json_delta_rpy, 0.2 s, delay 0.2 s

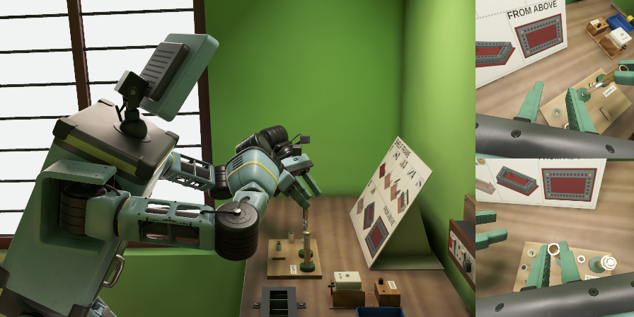R 550 61 165, 60 23 -76, 35 -94 -1, 15. L 580 173 156, 53 -51 -68, -69 -73 1, 33. Base. Camera 500 -1390 662, -8 97 -25, 100 7 -4

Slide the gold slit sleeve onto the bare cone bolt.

{"right": {"position": {"x": 0.1, "y": 0.0, "z": -24.5}, "grip": 0.00}}
